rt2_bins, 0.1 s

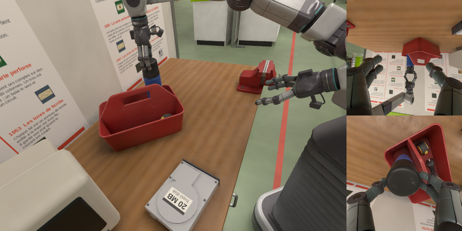R 639 -568 1141, 2 -1 -100, 37 93 0, 64, tips 0 -44 145, 12 38 147, -12 37 147. L 313 -235 1086, 50 -70 -50, 82 58 0, 93, tips 0 56 146, 12 -55 147, -12 -54 147. Camera 711 165 1450, -14 -75 -65, -95 29 -12

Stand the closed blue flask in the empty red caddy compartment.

0 128 128 124 128 128 128 154 128 128 128 128 128 128 128 128 128 128 128 128 128 128 128 65 128 128 128 128 128 128 128 128 128
